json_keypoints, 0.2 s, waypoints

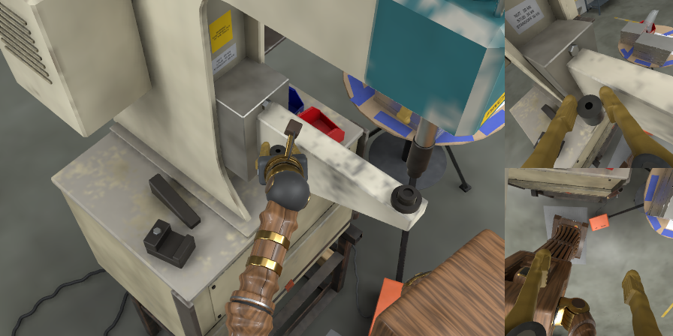R 380 -206 376, -1 0 -100, 0 -100 0, 100. L 468 108 384, 69 -47 -55, -56 -83 -1, 31. Camera -105 572 1355, 48 -33 -81, -61 -79 -3
{"right": {"points": [381.5, -205.7, 496.2, 379.8, -145.7, 376.2, 380.0, -265.7, 376.2]}, "left": {"points": [385.2, 163.8, 449.8, 453.9, 86.6, 383.7, 482.7, 128.9, 384.0]}}

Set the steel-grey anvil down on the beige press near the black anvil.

{"right": {"points": [381.7, -205.4, 496.1, 380.1, -145.4, 376.1, 380.3, -265.4, 376.1]}, "left": {"points": [348.8, 124.9, 467.9, 426.7, 52.4, 411.6, 439.1, 68.1, 412.0]}}
